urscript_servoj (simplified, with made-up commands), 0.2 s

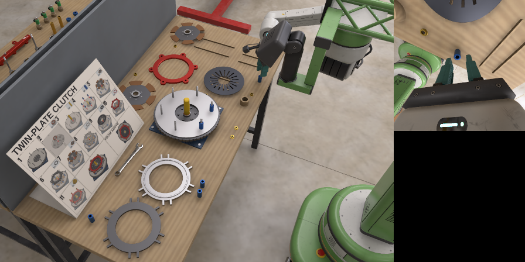R joints 98 81 -110 106 -105 73 -29, 614 -279 62, 0 0 -100, 65 -76 0, 33. Torso joints 499. Base. Camera 350 1010 1250, 26 -56 -79, -91 -42 0
servoj([1.7137, 1.4200, -1.9276, 1.8433, -1.8250, 1.2722, -0.5059])
rq_move(167)
set_torso([0.499])
set_base([0.000, 0.000, 0.0000])

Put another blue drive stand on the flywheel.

servoj([1.7018, 1.3939, -1.9525, 1.8269, -1.8538, 1.2531, -0.4965])
